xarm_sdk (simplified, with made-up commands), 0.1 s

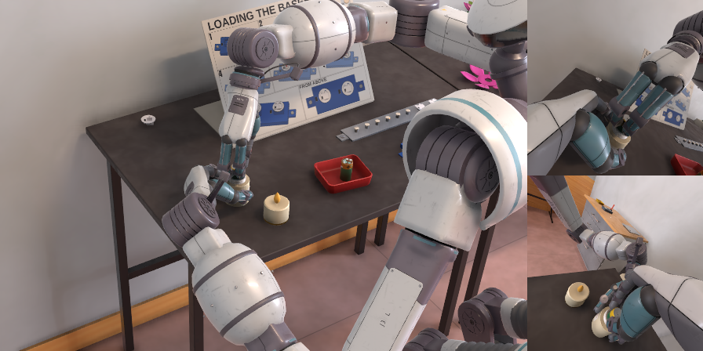R 556 326 91, 1 0 -100, -50 86 0, 16, tips 22 39 153, 30 74 154, 6 77 155. L 558 333 36, 0 -87 -49, -100 0 1, 47, tips 21 -26 153, 30 -92 155, 6 -94 154. Camera -585 1274 1214, 59 -53 -61, -64 -76 4
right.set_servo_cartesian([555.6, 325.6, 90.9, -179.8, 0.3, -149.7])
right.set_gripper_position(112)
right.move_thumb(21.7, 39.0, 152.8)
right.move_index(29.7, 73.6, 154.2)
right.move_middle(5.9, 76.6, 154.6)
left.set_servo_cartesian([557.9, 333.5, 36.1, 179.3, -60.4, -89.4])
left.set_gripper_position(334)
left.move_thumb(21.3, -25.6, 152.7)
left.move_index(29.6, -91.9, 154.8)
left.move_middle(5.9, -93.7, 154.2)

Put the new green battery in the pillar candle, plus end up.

right.set_servo_cartesian([555.3, 325.7, 85.5, -179.8, 0.3, -149.7])
right.set_gripper_position(6)
right.move_thumb(22.8, 51.2, 149.8)
right.move_index(29.4, 67.1, 152.3)
right.move_middle(6.3, 69.6, 151.6)
left.set_servo_cartesian([557.8, 333.7, 35.8, 179.1, -60.4, -89.2])
left.set_gripper_position(228)
left.move_thumb(24.0, -53.4, 145.8)
left.move_index(29.1, -75.0, 150.8)
left.move_middle(6.4, -84.5, 151.6)
